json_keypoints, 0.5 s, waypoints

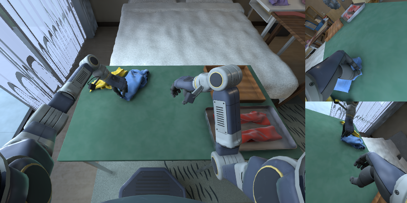R 418 -118 963, -1 0 -100, 77 64 -1, 38, tips 14 21 124, 21 73 125, 4 73 125, -13 74 122, -28 76 109. L 538 173 823, 0 0 -100, 6 100 0, 0, tips 15 -39 125, 17 -52 126, 6 -44 67, -10 -40 59, -21 -40 53. Base. Head 0 57. Camera 73 0 1451, 56 0 -83, 0 -100 0
{"right": {"points": [418.7, -117.2, 1083.1, 395.9, -136.2, 963.3, 440.2, -99.1, 962.9], "thumb": [14.4, 20.5, 124.4], "index": [20.9, 73.2, 125.4], "middle": [3.9, 73.5, 125.1], "ring": [-12.5, 73.6, 122.0], "little": [-27.7, 75.5, 109.0]}, "left": {"points": [537.9, 173.3, 943.2, 538.2, 183.1, 823.2, 536.9, 163.1, 823.2], "thumb": [14.9, -38.6, 125.1], "index": [16.5, -52.1, 125.8], "middle": [6.4, -43.6, 66.6], "ring": [-9.6, -39.9, 59.0], "little": [-21.3, -39.9, 53.5]}, "base": [0.0, 0.0, 0.000], "head": [-0.001, 0.999]}

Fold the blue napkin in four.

{"right": {"points": [418.4, -117.2, 1083.1, 395.4, -136.3, 963.3, 440.0, -99.1, 962.9], "thumb": [14.5, 21.1, 124.3], "index": [20.9, 73.1, 125.4], "middle": [3.8, 74.3, 125.5], "little": [-27.7, 75.6, 108.9]}, "left": {"points": [529.9, 177.4, 974.3, 529.1, 187.2, 854.3, 528.9, 167.2, 854.3], "thumb": [17.7, -64.4, 114.2], "index": [21.4, -26.7, 113.9], "middle": [6.4, -44.6, 62.7], "ring": [-10.6, -41.6, 56.4], "little": [-21.5, -41.6, 51.2]}}
